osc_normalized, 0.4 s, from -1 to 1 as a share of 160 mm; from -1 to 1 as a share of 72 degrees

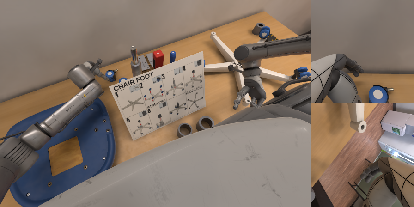R 193 -478 156, -51 79 -35, -64 -62 -46, 80, tips 11 3 134, 26 99 135, 7 99 135, -11 44 71. L 719 -2 88, 17 -46 -87, -94 -35 0, 93, tips 10 4 134, 26 -106 136, 7 -105 135, -11 -43 72. Base. Camera 113 -31 731, 42 -20 -88, -44 -90 0

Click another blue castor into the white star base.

[0.000, 0.000, 0.000, 0.000, 0.000, 0.000, -0.54, 0.000, 0.000, 0.000, 0.000, 0.000, 0.000, 0.000, 0.000, 0.000, 0.000, 0.000, 0.000, 0.017, -0.040, -0.069, -0.006, 0.004, -0.001, -0.77, -0.001, -0.006, 0.000, 0.000, 0.006, 0.000, 0.000, 0.016, 0.000, 0.000, 0.000, 0.000, 0.000, 0.000, 0.000]
